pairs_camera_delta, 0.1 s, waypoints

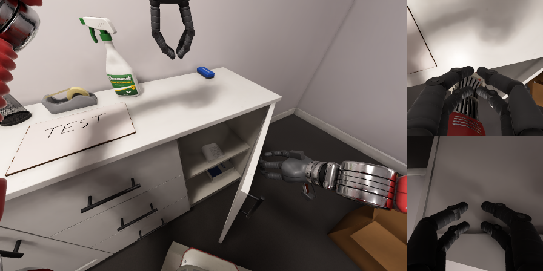R 221 93 481, -37 0 93, -87 34 -35, 20, tips 19 -18 147, 18 18 147, -18 17 146, -18 -18 147. L -74 -221 355, 0 72 69, 97 -16 17, 4, tips 18 10 147, 18 -10 147, -18 -10 147, -18 10 147. Head 16 44. Camera 1119, 0 -72 -70

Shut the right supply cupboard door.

R: position x=-55 y=-20 z=+23 rotation rx=+1.1 ry=-0.4 rz=+0.4 grip=+1 thumb thumb_x=+0 thumb_y=-1 thumb_z=+0 index index_x=+0 index_y=+1 index_z=+0 middle middle_x=+0 middle_y=+1 middle_z=+1 ring ring_x=+0 ring_y=+0 ring_z=+0 | L: position x=+0 y=+0 z=+1 rotation rx=-0.2 ry=-0.4 rz=+0.2 grip=+1 thumb thumb_x=+0 thumb_y=+1 thumb_z=+0 index index_x=+0 index_y=+1 index_z=+0 middle middle_x=+0 middle_y=+0 middle_z=+0 ring ring_x=+0 ring_y=+0 ring_z=+0 | head pan=+0.6 tilt=+0.5
